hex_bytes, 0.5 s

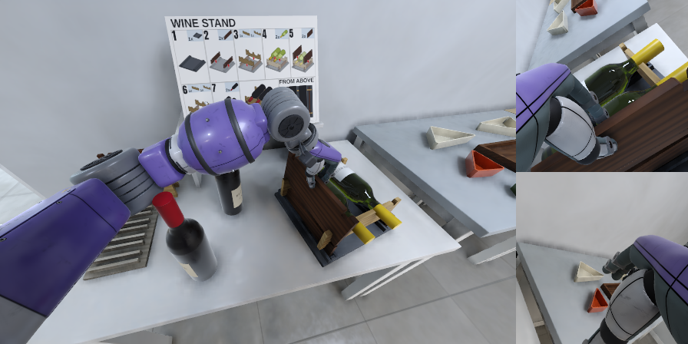R 441 118 216, 22 92 32, 52 -39 76, 96, tips 15 -12 123, 21 106 124, 4 106 125, -13 107 122. L 150 318 303, 2 100 2, -93 3 -36, 7, tips 16 -34 124, 22 -55 126, 3 -56 125, -13 -54 122. Base. Head 0 43. Camera 514, 0 68 73, 100 0 0

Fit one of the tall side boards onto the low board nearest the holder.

8008008008008008000008008008008008008008008008008008008007FC7FC81D800800800FFF8088608258097BD823800800800800800800800800800800800
